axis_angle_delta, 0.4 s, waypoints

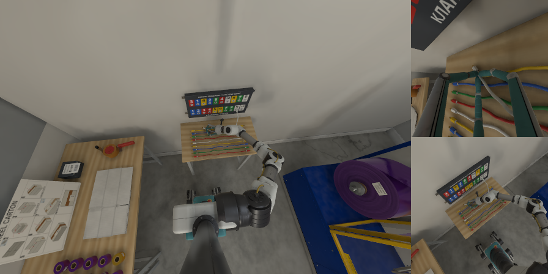R 674 -80 23, 46 57 -68, -42 -53 -73, 3, tips 0 -9 199, 7 0 195, -7 1 196. Base. Camera 46 -14 1137, 44 -4 -90, -9 -100 0

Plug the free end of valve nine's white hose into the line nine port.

position: -0.4 -0.9 3.2; rotation: -0.68 -0.03 0.73 0.1; gripper: 0.7; thumb: 0.0 0.2 0.0; index: -1.6 -0.6 -0.7; middle: 1.7 -0.6 -0.8
base: 0.0 0.0 0.0
